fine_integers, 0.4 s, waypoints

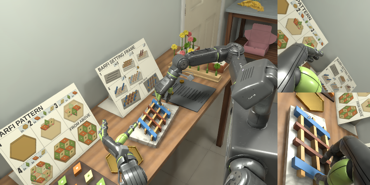R 420 -268 99, 5 -4 -100, 63 77 0, 13, tips 15 27 125, 15 67 126, 6 43 71, -10 40 62, -22 39 57. L 482 130 293, 8 -99 11, -99 -7 9, 96, tips 15 12 123, 21 -106 124, 4 -106 125, -13 -107 122, -28 -104 102. Base. Camera 158 746 932, 29 -75 -59, -95 -32 -7
41999,-26783,9860,10355,29010,-308,1312,1487,2678,12456,1502,6695,12602,620,4286,7144,-974,3990,6240,-2161,3902,5748,48227,13045,29266,12207,-10281,12437,9600,1501,1195,12310,2112,-10564,12424,397,-10617,12530,-1257,-10691,12154,-2815,-10436,10223,0,0,0

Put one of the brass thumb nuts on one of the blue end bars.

42031,-26748,10049,10352,29020,-324,1388,1489,2531,12507,1509,6975,12592,609,4378,7663,-974,3989,6508,-2081,3905,5938,48244,13026,29258,12201,-10283,12443,9600,1501,1195,12310,2112,-10562,12425,397,-10616,12531,-1257,-10692,12153,-2815,-10435,10223,21,-2,5
